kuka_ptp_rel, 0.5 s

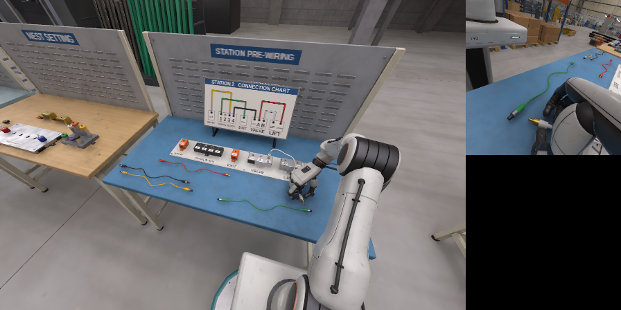R joints 11 52 80 -128 -104 85, 527 -47 3, -32 -14 -94, -43 90 1, 14, tips 24 42 155, 25 92 156, 9 62 105, -14 57 94, -30 55 84. Torso joints 572. Base. Camera 19 177 780, 67 19 -72, 27 -96 0

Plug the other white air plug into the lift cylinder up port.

PTP_REL {A1 0.06, A2 0.32, A3 0.00, A4 -0.21, A5 0.40, A6 -0.34}
GRIP(12.1)
SET_thumb({thumb_x 0.0, thumb_y 2.5, thumb_z 0.0})
SET_index({index_x 0.2, index_y -1.8, index_z -0.1})
